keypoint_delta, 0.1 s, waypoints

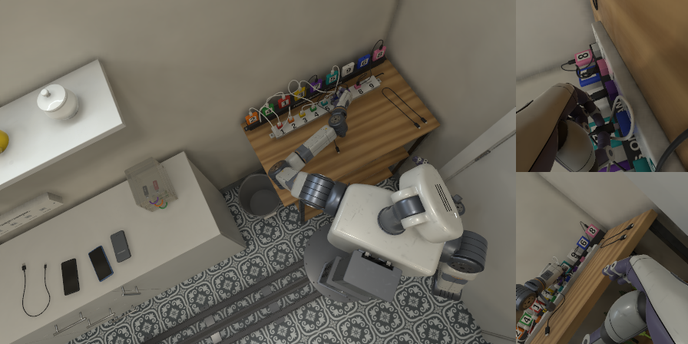R 484 1415 454, -92 -2 40, 40 -1 92, 96, tips 15 -12 123, 21 106 124, 4 106 125, -13 107 122, -28 104 102. L 182 1376 840, -43 38 82, -87 7 -49, 2, tips 18 -34 106, 19 -57 109, 7 -44 65, -10 -42 57, -21 -41 52. Base. Camera 2256, -13 94 32, 99 13 0

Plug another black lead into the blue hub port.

R500499501500503498499501498 L499500500506499505499499500t500496498i501504497m500499499r500500500l500500500 B500500500
